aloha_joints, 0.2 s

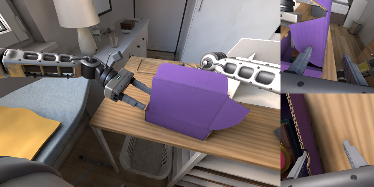R joints 88 12 -102 63 -77 67 -43, 539 -9 837, 1 24 -97, 100 0 1, 64. L joints 92 70 -111 115 -18 41 -93, 374 118 953, 1 -94 -34, -100 -1 0, 64. Torso joints 360. Base. Head 22 44. Camera 114 31 1238, 67 27 -69, 38 -93 0
[1.611, 1.229, -1.936, 2.010, -0.322, 0.721, -1.627, 0.58, 1.530, 0.212, -1.781, 1.099, -1.342, 1.166, -0.742, 0.59, 0.360, 0.000, 0.000, 0.000, 0.385, 0.769]

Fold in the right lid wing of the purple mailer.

[1.601, 1.150, -1.924, 2.047, -0.332, 0.611, -1.586, 0.58, 1.513, 0.212, -1.798, 1.109, -1.368, 1.129, -0.730, 0.59, 0.360, 0.000, 0.000, -0.001, 0.385, 0.769]
